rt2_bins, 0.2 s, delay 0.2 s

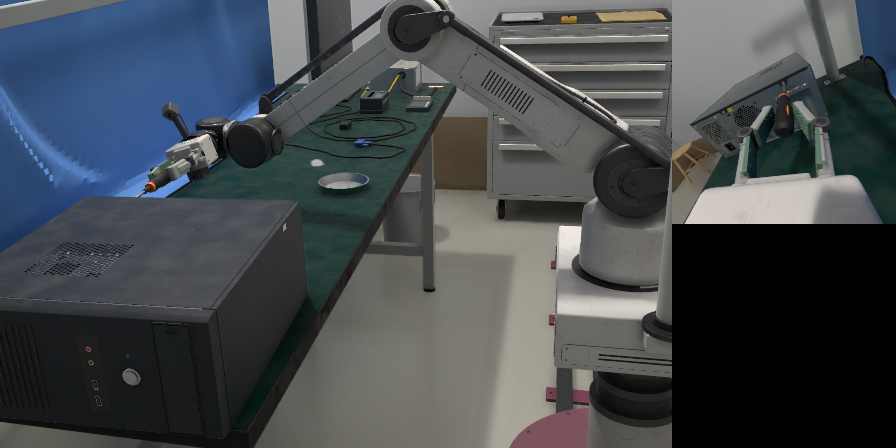R 834 133 148, -4 100 0, 96 4 -29, 27. Camera 163 1339 563, 26 -89 -37, -96 -26 -6

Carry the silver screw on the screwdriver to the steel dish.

0 128 128 128 128 128 128 255
